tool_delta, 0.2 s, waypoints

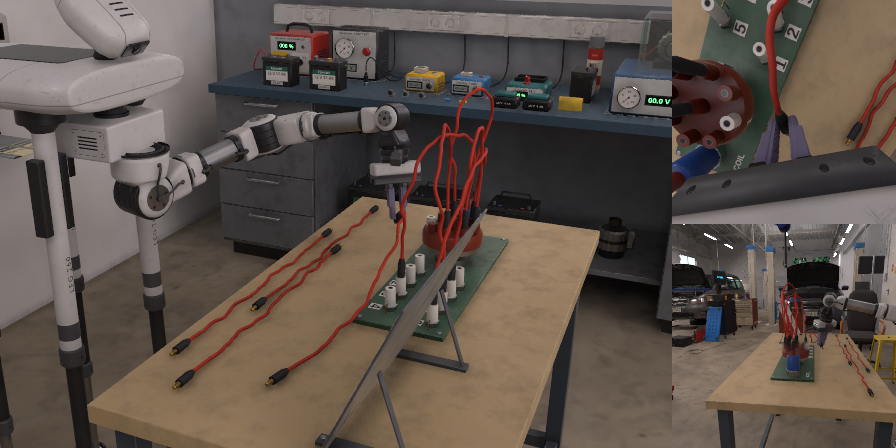R 146 627 1733, 7 97 -22, -98 2 -21, 14. Base. Camera 1566, 0 35 94, 100 0 0

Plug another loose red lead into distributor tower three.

R500481487503517490486 B500500500
